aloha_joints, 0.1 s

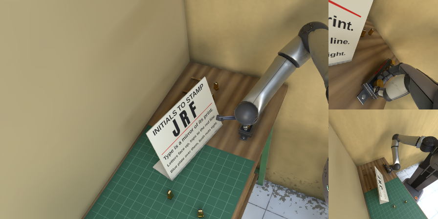R joints 68 84 74 126 47 95 -24, 296 -357 46, 0 0 -100, -22 -98 0, 15, tips 13 25 104, 19 53 105, 5 53 105, -8 35 47. Torso joints 829. Base. Camera 325 428 1023, 22 -64 -74, -98 -18 -13
[1.188, 1.458, 1.288, 2.198, 0.819, 1.661, -0.424, 0.18, 0.013, 0.025, 0.104, 0.019, 0.053, 0.105, 0.005, 0.053, 0.105, -0.008, 0.035, 0.047, 0.829, 0.000, 0.000, 0.000]

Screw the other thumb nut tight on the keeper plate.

[1.222, 1.364, 1.339, 2.003, 1.197, 1.742, -0.054, 0.00, 0.015, 0.045, 0.096, 0.018, 0.043, 0.101, 0.005, 0.042, 0.101, -0.008, 0.035, 0.048, 0.829, 0.000, 0.000, 0.000]
